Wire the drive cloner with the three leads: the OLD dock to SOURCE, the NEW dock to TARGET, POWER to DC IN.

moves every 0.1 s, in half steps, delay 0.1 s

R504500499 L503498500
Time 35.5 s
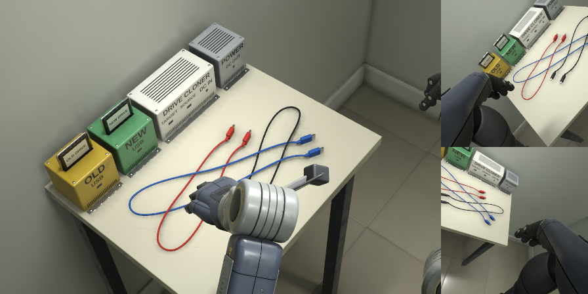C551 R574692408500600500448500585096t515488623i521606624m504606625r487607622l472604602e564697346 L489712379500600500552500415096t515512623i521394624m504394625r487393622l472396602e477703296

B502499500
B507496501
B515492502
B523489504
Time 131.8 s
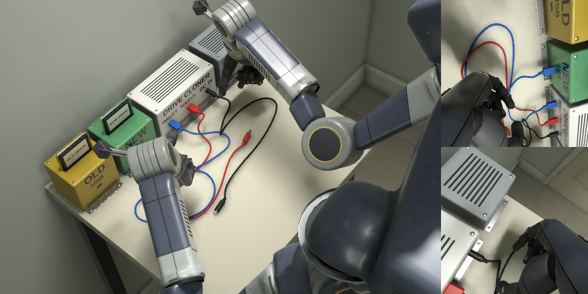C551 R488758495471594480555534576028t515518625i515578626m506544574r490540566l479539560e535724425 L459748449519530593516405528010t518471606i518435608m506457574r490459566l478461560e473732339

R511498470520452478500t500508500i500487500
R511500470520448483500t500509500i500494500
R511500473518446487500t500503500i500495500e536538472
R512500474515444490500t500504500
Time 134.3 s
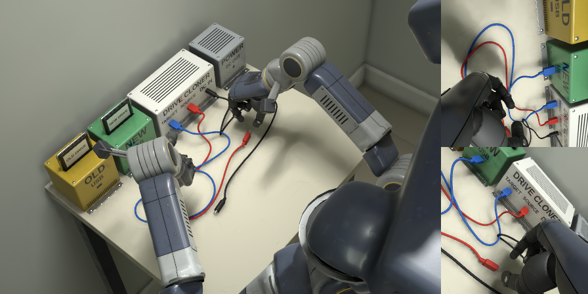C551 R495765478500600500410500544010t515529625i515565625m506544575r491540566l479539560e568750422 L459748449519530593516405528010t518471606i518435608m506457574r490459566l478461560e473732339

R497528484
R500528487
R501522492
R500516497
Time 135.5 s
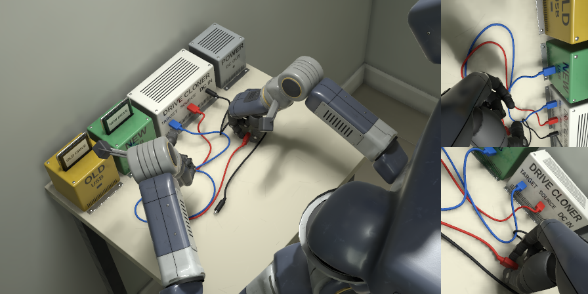C551 R494773474500600500410500544002t515535625i516560625m506544575r491540566l479539560e574752421 L459748449519530593516405528010t518471606i518435608m506457574r490459566l478461560e473732339

Rt500505500i501495500
Rt500503499i500497499
Rt501508497i501493497m500500498r500500499l500500499
Rt501512495i502488495m500500497r500500497l501500497
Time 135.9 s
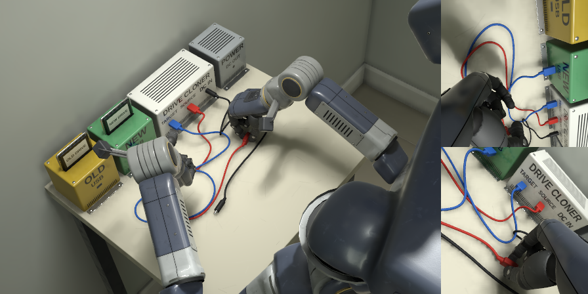C551 R494773474500600500410500544000t515537625i516558626m506544574r491540566l479539560e574752421 L459748449519530593516405528010t518471606i518435608m506457574r490459566l478461560e473732339

Rt501513495i502487495m500500497
Rm500500497r500500497
Rt502513496m500500497r499500497l500500498
R502494499m500500497l500500498
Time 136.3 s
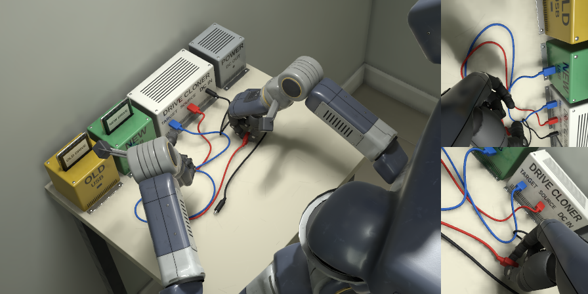C551 R494773474500600500410500544000t515538624i516557625m506544571r491540563l479539557e574752421 L459748449519530593516405528010t518471606i518435608m506457574r490459566l478461560e473732339

R503486500m500500497r500500497l500500498
R501476502m500500497r500501497l501501498
R503466500
R502460499m500500497r500501497l500501498
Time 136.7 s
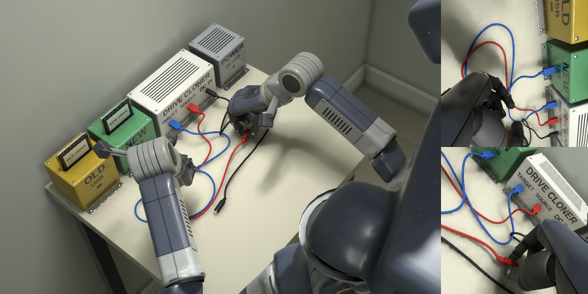C551 R494770475500600500410500544000t515538624i516557625m506544567r490541559l479540554e573752421 L459748449519530593516405528010t518471606i518435608m506457574r490459566l478461560e473732339

R502468499
R502480499
R503490500m500501497r499501499l500501498
R503496500
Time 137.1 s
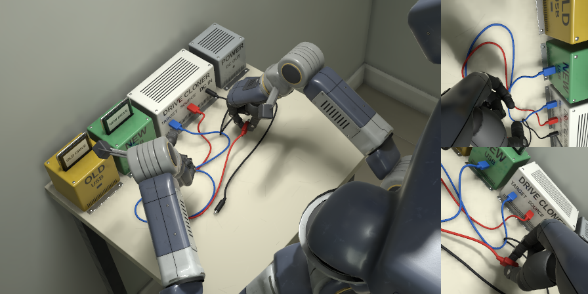C551 R494764474500600500410500544000t515538624i516557625m507545564r490541557l478541552e569751421 L459748449519530593516405528010t518471606i518435608m506457574r490459566l478461560e473732339

hold
Rr500501499
Rt502515494i503485494
R499496498500498503500t503522490i504478490m500500501r500501500 L502500499500506500500t500497499i500503499m500500499l501500499
R495490494499492508500t503523490i504477490 L499498498500514500500t499500500i499500500m500499500l501500500
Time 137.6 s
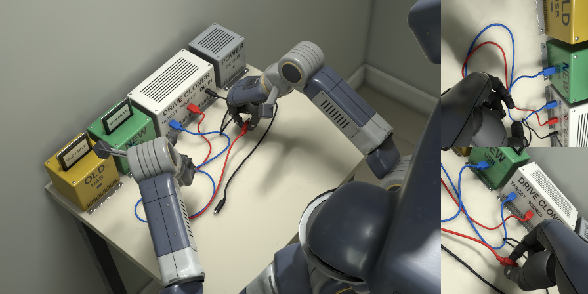C551 R494764474499600500410499543000t515539624i517557625m507545563r490543556l478542551e569751421 L459748449521530593516405527009t518471606i518436608m506457574r490460566l479461560e473731339

R484482484501486517500 L496498498498524501500t500499500e481480503
R472474474504480523500 L496498498498534501500t500500501
R458468462505476527500 L492496496498546501500
R446466454505474530500 L490494495500554503500i500501500
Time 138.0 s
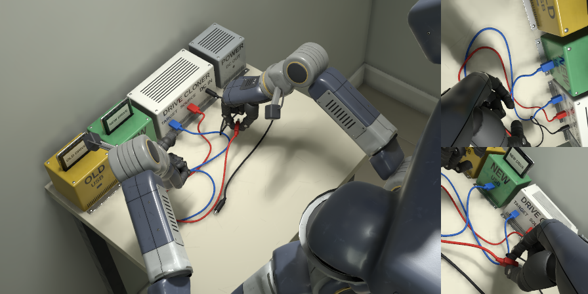C551 R487758469483599501406484530000t514539624i518557626m507545563r490543556l478542551e572751421 L459748448543532584523406523009t518470606i517435608m506456574r490460566l479461560e469727340

R438466448503474531500e498498491 L487492490498556504500
R436468446502474530500e492496491 L487492488496558508500
R439472449503474529500t505522491i503476489m500500499r500500499e493496495 L487492482496556511500
R447476456505476527500 L492492478494552515500
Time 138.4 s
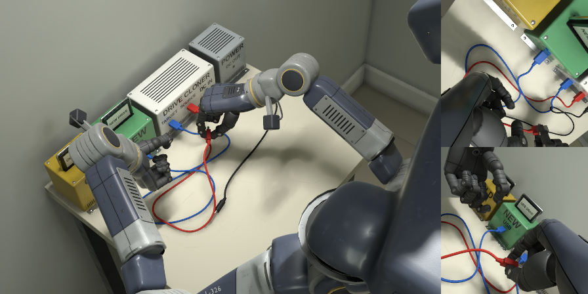C551 R474752459465594498407465513000t514539624i518557626m507545563r490543556l478542551e571751420 L457747445570535562534407514009t518470607i518436608m506456574r490460566l479461560e464720346

R458480465503480526500 L500496479496542517500
R468486472501482523500 L507500484497530518500
R480492480501486517500 L511502488499518514500
R489494491502492512500 L512502493499508508500
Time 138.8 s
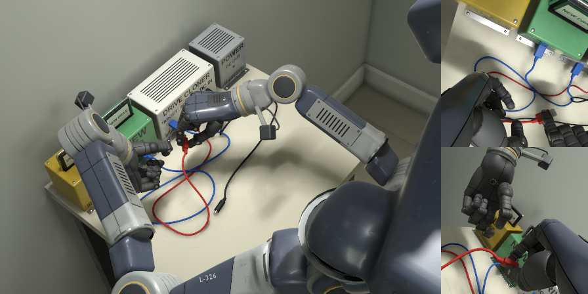C551 R463748451449586494414448498000t514539624i516557625m507545562r490543556l478542550e571751420 L457747440579546539548413505009t518470607i518436608m506456574r490460566l479461560e460713349

hold
hold
Rt506523490i504478489
hold
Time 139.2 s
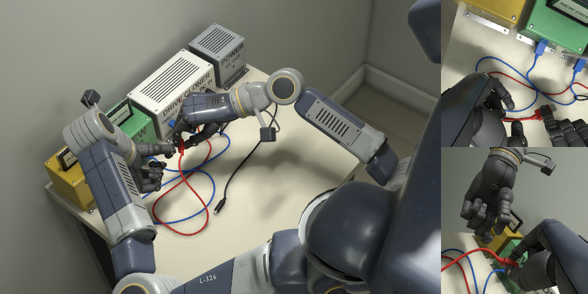C551 R463748451447584493416446496000t515539624i516557625m507545562r490543556l478542550e571751420 L457747439579547539550413505009t518470607i518436608m506456574r490460566l479461560e460714349

hold
L508502506502498499500
L513506512502496496500
L521510519503492495500e504508505
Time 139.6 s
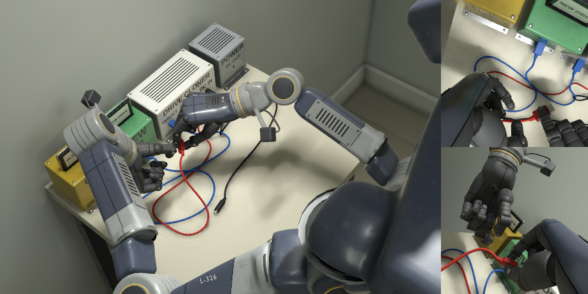C551 R463748451447584493416447496000t516539624i518557625m507545562r490543556l478542550e571751420 L459748441579546540548413505009t518470607i518436608m506456574r490460566l479461560e461715349

L525512523505490493500
L527510519
L523508512503498497500
L518506506
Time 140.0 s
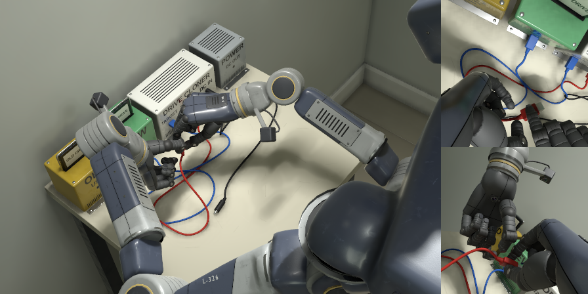C551 R463748451447584493416447496000t516539624i518557625m507545562r490543556l478542550e571751420 L463750445579542544545411505009t518470607i518436608m506456574r490460566l479461560e462717350

L513504502
hold
hold
Lt500496500i501504500
Lt500495500i501505500
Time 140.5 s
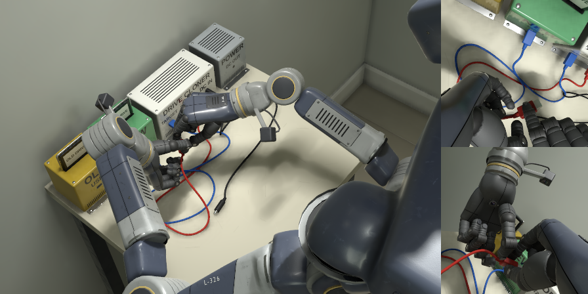C551 R463748451447584493416447496000t516539624i518557625m507545562r490543556l478542550e571751420 L465751445579542545545411504009t518470607i518436608m506456574r490460566l479461560e463718350

Rt506523490i502477489 Li501505500
Li500505500
Li500505500
Lt500499500i500505500
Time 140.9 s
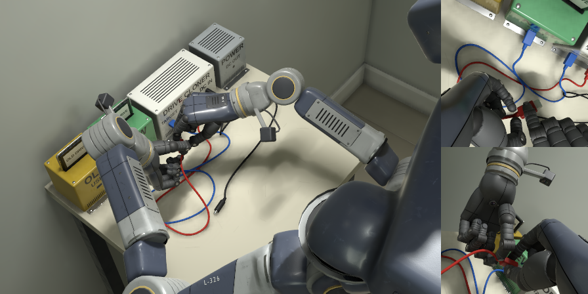C551 R463748451447584493416447496000t516539624i518557625m507545562r490543556l478542550e571751420 L465751445579542545545411504001t518465607i519442608m506456574r490460566l479461560e463718350

Lt500498500i501505500
Lt500497500i501505500
Lt500500499i500501499
Lt500497498i500504498m500500499r500500499l500500499
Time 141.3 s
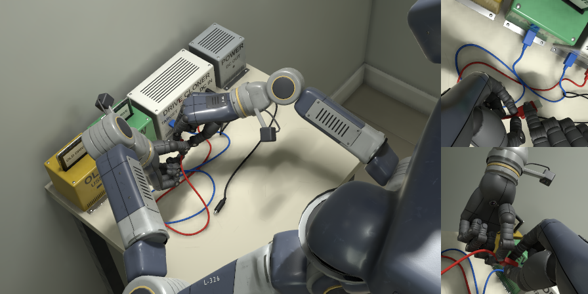C551 R463748451447584493416447496000t516539624i517556625m507545562r490543556l478542550e571751420 L465751445579542545545411504000t518464607i519446609m506456574r490460566l479461560e463718350

Lt501494497i501506496m500500497r500500497l500500497
Ll501500497
Lm500500497r500500497
Lm500500497r500500497l501499497
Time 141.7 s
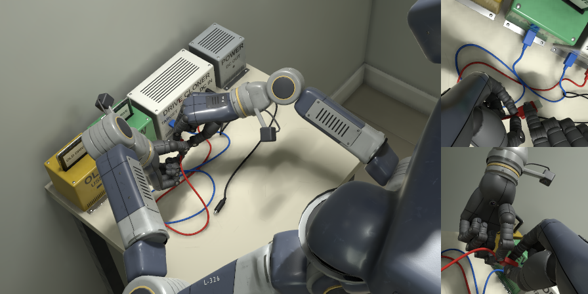C551 R463748451447584493416447496000t516539624i517556625m507545562r490543556l478542550e571751420 L465751445579542545545411504000t518463606i519447608m506456572r490460563l479461557e463718350

Lm500500497
Lm500500497r500500497l500500498
Lm500500497r500499497l500500498
Rt505518493i502483493
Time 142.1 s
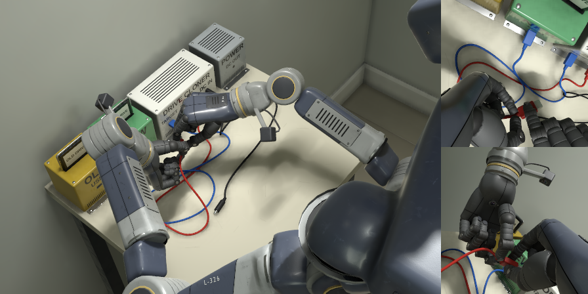C551 R463748451447584493416447496000t516539624i517556625m507545562r490543556l478542550e571751420 L465751445579542545545411504000t518463606i519447608m507456568r490460560l479461554e463718350

Rt502506498i500494498 Lm500500497r500499498l500499498
Rt500499500i500501500
Rt500498500i500502500
Rt500497500i500503500 Lm500499498r500499499l500499499
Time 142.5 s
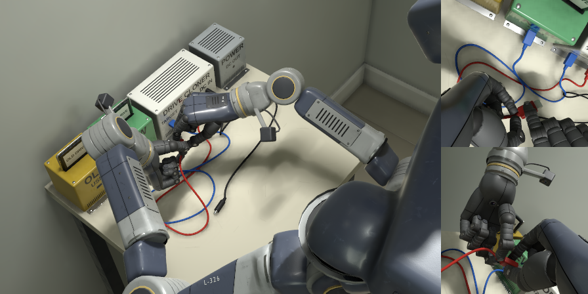C551 R463748451447584493416447496000t516538624i517558625m507545562r490543556l478542550e571751420 L465751445579542545545411504000t518463606i519447608m507456565r490459557l479460552e463718350

Rt501496500i500504500
Rt500492500i499507500m500499505r500498504l500498504
Ri499504500m500499506r500499504l500499503 Lr500499499l500499499
Ri498502500m500500506r500498507l501498506
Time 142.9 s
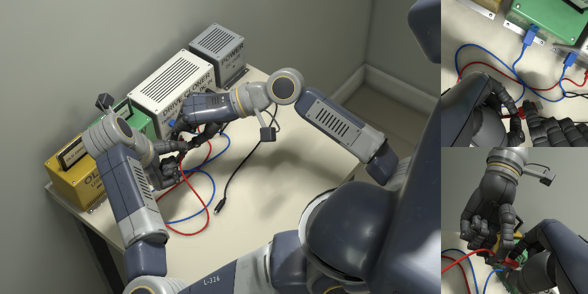C551 R463748451447584493416447496006t516533624i517563625m507545563r490542556l478541551e571751420 L465751445579542545545411504000t518463606i519447608m507455563r490458557l478459551e463718350

Ri499500500m500501504l501499503
Rm500500502r500500504l500500502
R506494500500498500500m500500502r500500502l500500502
R510486499m500500502r500500502
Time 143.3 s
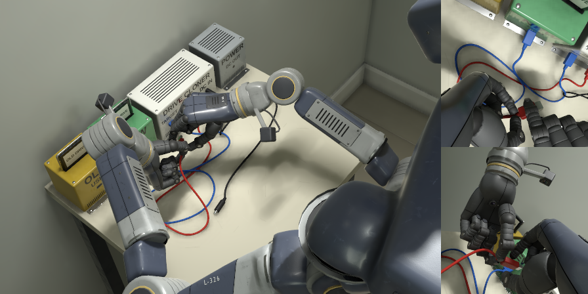C551 R463748451447584493416447496011t515528624i515565625m507545570r490541564l478540556e571751421 L465751445579542545545411504000t518463606i519447608m507455563r490457556l478458551e463718350

R520472502r500500502
R528460502m499500502l500500502
R527462504r500500501
R520470502m500499502l501500501 L503498500498500501500
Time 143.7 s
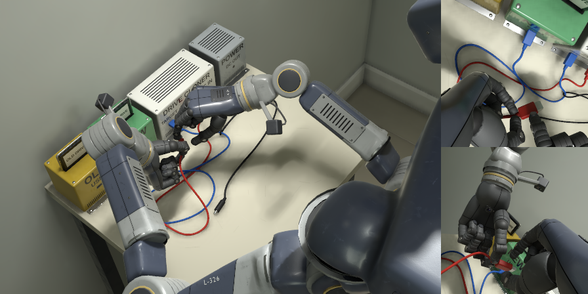C551 R467742451447584493416446496012t515528624i515565625m506545572r490541566l478539559e571751421 L465751445579542545545411504000t518463606i519447608m507455563r490457556l478458551e463718350

R510484505501500504500t500501500 L502498499498500507500
R499496508501498510500 L502498499498500513500
R490502519500492518500m500500501 L500498497497498524500
R480506532501488526500 L498500494494498534500
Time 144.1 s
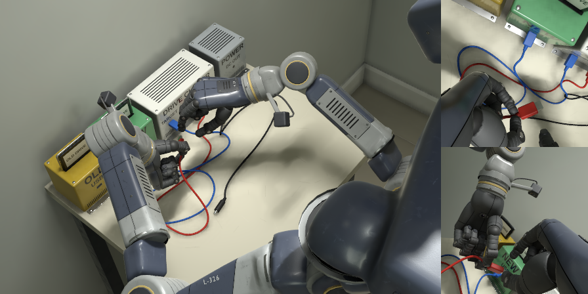C551 R467739453443582492418442494010t515529624i515565625m507544574r490540566l479539559e571751422 L464751445576548544551414506000t518463606i519447608m507455563r490457556l478458551e462717349

R472510550501488533500 L494500490490496545500
R462510561501488538500e461486519 L493502485488492552500e487472490
R462510561501488538500e448480523 L489506481488490552500
R467508551503488534500 L482510479489488549500
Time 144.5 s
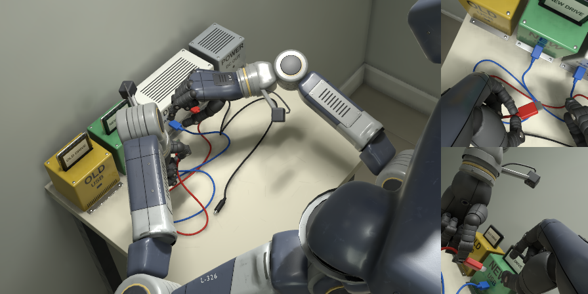C551 R459741464425565486436424487010t515529624i515565625m506544574r490540566l479539559e564749426 L462753442553573543576437514000t518463606i519447608m507455563r490457556l478458551e459712347

R475506539503490529500 L477514475486484546500
R483502527502492524500 L473518471485478544500
R491502518501494517500 L469522469485472538500
R498500510502496512500 L464524467486468536500e498494523
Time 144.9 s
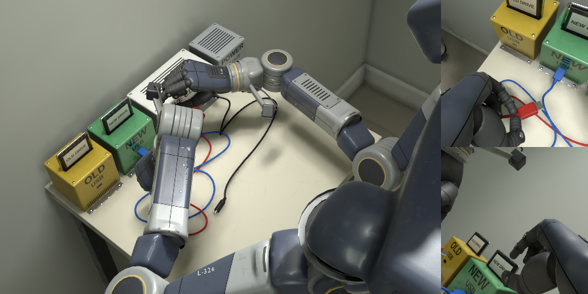C551 R454741471415549481454413482010t515529624i515565625m506544574r490540566l479539559e557745431 L454757437519590539589467531000t518463606i519447608m507455563r490457556l478458551e458710348

L459526467486462530500e500496528
R502500499500500503500 L456528469487456522500e504504533
L454530473489456515500
L454530479492460509500
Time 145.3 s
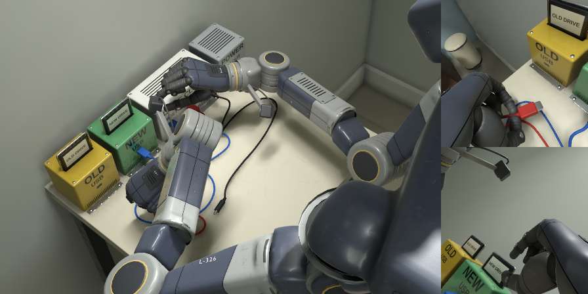C551 R453742472413546480458411481010t515529624i515565625m506544574r490540566l479539559e556744432 L444763429491595531580489559000t518463606i519447608m507455563r490457556l478458551e459711354

L457526486497470505500
L464522494497482503500
L475514498498492501500
L487506500
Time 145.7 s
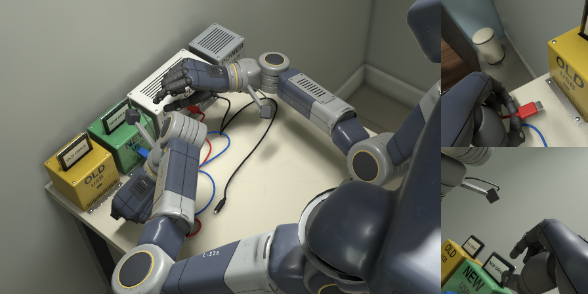C551 R453742472413546481458411481010t515529624i515565625m506544574r490540566l479539559e556744432 L434769427482595525568494573000t518463606i519447608m507455563r490457556l478458551e460713357

L496502501
hold
L503498500
hold
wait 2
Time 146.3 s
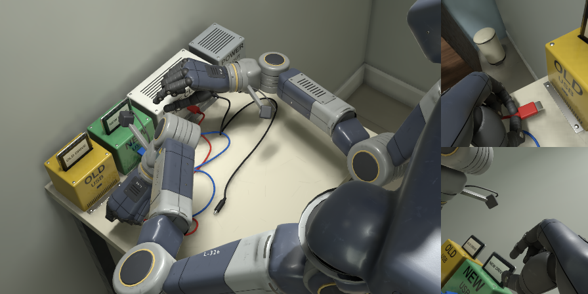C551 R453742472413546481458411481010t515529624i515565625m506544574r490540566l479539559e556744432 L433770427482595525568494573000t518463606i519447608m507455563r490457556l478458551e461713357

L497498503500498500500
L492498509498496501500
L486498514497496505500
L480498520497494505500e501486536
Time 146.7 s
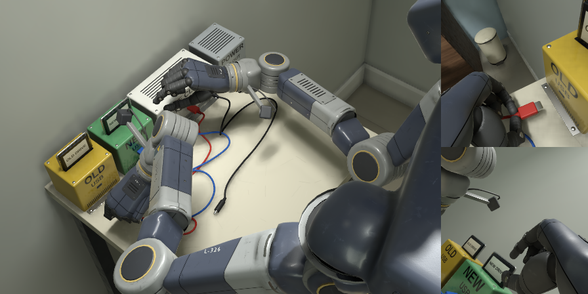C551 R453742472413546481458411481010t515529624i515565625m506544574r490540566l479539559e556744432 L431770429480595524566496575000t518463606i519447608m507455563r490457556l478458551e461712361

L478498521495494504500
L481498518495496504500
L486498514
L488498510501498502500
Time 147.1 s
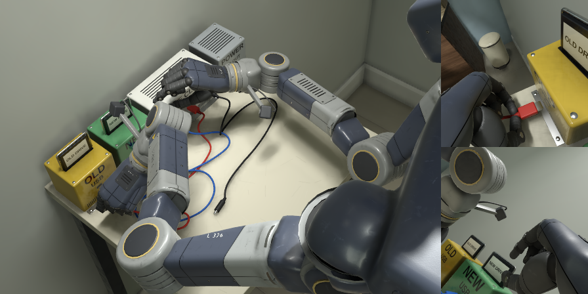C551 R453742472413546481458411481010t515529624i515565625m506544574r490540566l479539559e556744432 L426770433477595520564499577000t518463606i519447608m507455563r490457556l478458551e461710366

L491498508
L494498508
L495498507
L497498505
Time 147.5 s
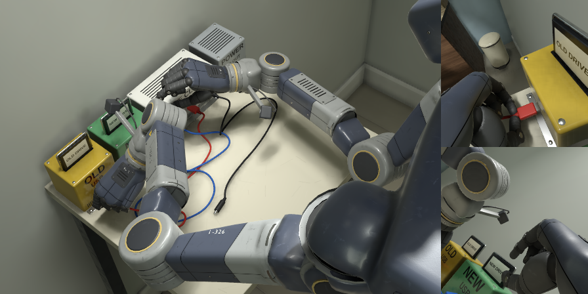C551 R453741472413546480458411481010t515529624i515565625m506544574r490540566l479539559e556744432 L425770434477595520563499578000t517463606i519447608m507455563r490457556l478458551e462710369

hold
hold
L497498503498500501500t501494497i501506496
L495498504t502491496i502509495m500500501l501500501
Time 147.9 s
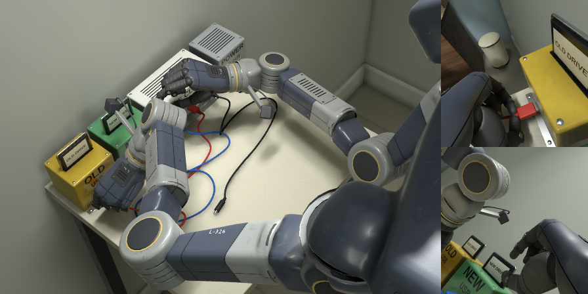C551 R453742472413546481458411481010t515529624i515565625m506544574r490540566l479539559e556744432 L424770434476595520563499578000t517463606i519447608m507455563r490457556l478458551e462710369

L495498507t502491495i502510494
L494498508
L491496511m500500499
L489496515m500500499
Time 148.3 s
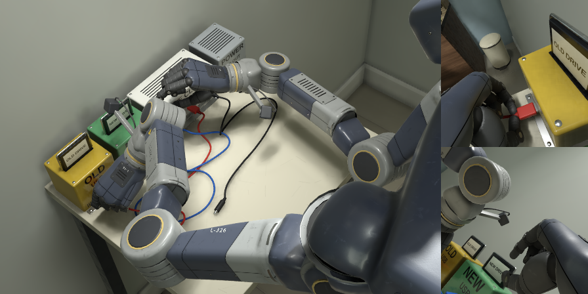C551 R453741472413546481458411481010t515529624i515565625m506544574r490540566l479539559e556744432 L424770434476595520563500578000t517462606i520447608m507455563r490457556l478458551e462710370

L490498513
L489496515
hold
hold
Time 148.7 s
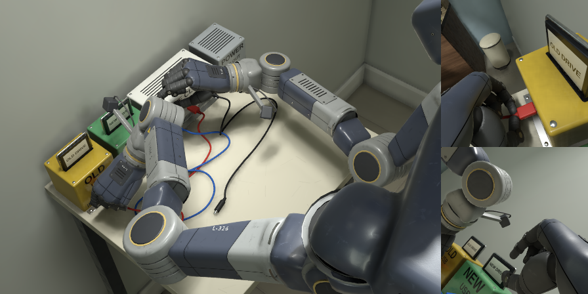C551 R454741472413546481458411481010t515529624i515565625m506544574r490540566l479539559e556744432 L423770435476595519562500578000t517463606i519447608m507455563r490457556l478458551e463709371

L498496501
L506498492
L508500491t502495497i501505496m500501503r500501502l500501501
L508498494t500501500i499496499m500502507r500501504l500501503
